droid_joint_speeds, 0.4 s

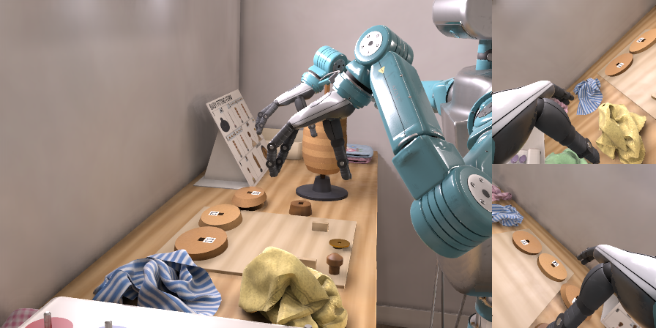R joints 82 59 -53 117 71 -77 44, 531 -219 1009, -1 19 -98, 98 21 4, 96, tips 15 -24 116, 21 118 117, 4 118 119. L joints 57 66 -7 138 76 -109 49, 409 320 1052, 0 0 -100, -100 0 0, 96, tips 15 12 123, 21 -106 124, 4 -106 125. Torso joints 231. Base. Camera 313 1260 1289, 21 -95 -24, -98 -22 2

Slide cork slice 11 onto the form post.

[-0.01, -0.63, -0.34, -0.30, -0.61, 0.02, 0.41, 0.00, 0.000, 0.000, 0.000, 0.000, 0.000, 0.000, 0.000, 0.000, 0.000, 0.02, 0.00, 0.00, 0.00, 0.01, -0.01, 0.00, 0.00, 0.000, 0.000, 0.000, 0.000, 0.000, 0.000, 0.000, 0.000, 0.000, -0.003, 0.000, 0.000, 0.000]
